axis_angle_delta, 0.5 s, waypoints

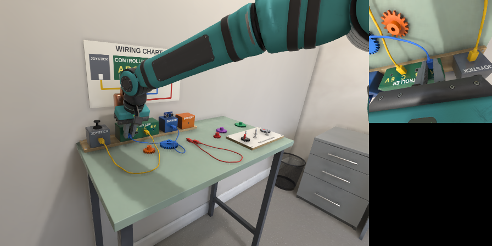R 794 339 49, 37 6 -93, -17 98 0, 14. Camera 129 471 328, 83 -46 -32, -46 -88 7

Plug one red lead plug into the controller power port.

position: -0.4 -0.1 0.4; rotation: -0.74 0.66 -0.13 0.1; gripper: 2.7
